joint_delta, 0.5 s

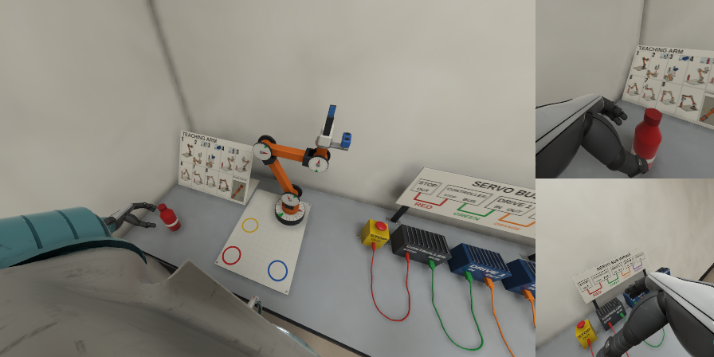R joints -41 15 34 141 53 -40 49, 323 -333 322, 61 62 -49, 73 -68 4, 96, tips 15 -12 123, 21 106 124, 4 106 125. L joints 146 146 -133 61 115 -43 -27, 192 658 119, 58 -40 -71, -56 -83 0, 74, tips 16 -2 125, 21 -91 126, 4 -91 126. Torso joints 495. Base. Head 32 44. Camera 91 43 735, 61 38 -70, 53 -85 0

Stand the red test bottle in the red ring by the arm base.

R500500500499500501499500 L574508412453528559446497t500498500i500502499m500500499 B500500500
